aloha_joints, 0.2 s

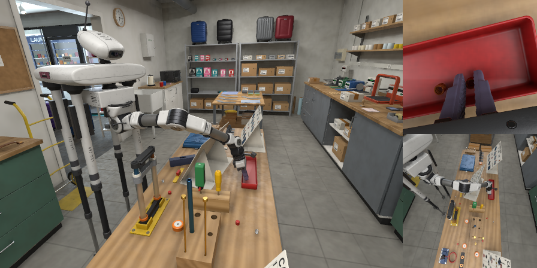R joints -6 102 -128 75 -85 46 58, 798 379 25, 31 13 -94, 42 -91 1, 13. Torso joints 681. Base. Camera 1246 -590 685, -58 73 -35, 79 61 -3
[-0.112, 1.777, -2.236, 1.307, -1.489, 0.808, 1.006, 0.12, 0.681, 0.000, 0.000, 0.000]

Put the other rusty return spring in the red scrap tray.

[-0.112, 1.777, -2.236, 1.307, -1.489, 0.809, 1.006, 0.27, 0.681, 0.000, 0.000, 0.000]
